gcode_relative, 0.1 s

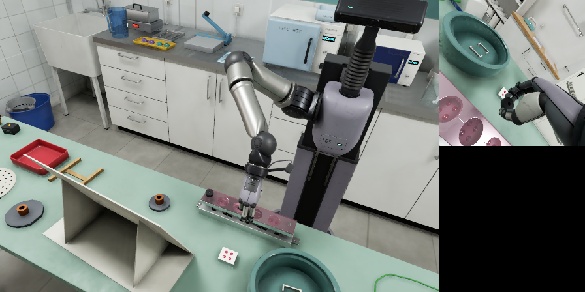R 523 -162 110, 0 1 -100, 100 4 0, 19, tips 13 23 104, 20 55 105, 5 56 105, -8 36 47. Base. Camera 1072 -44 765, -74 -30 -61, -42 91 5

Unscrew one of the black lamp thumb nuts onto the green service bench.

G91 G1 X9.5 Y-19.3 Z0.1 A0.1 B0.0 C-5.2 S3.9
M100 (thumb) 0.3 -0.1 -1.1
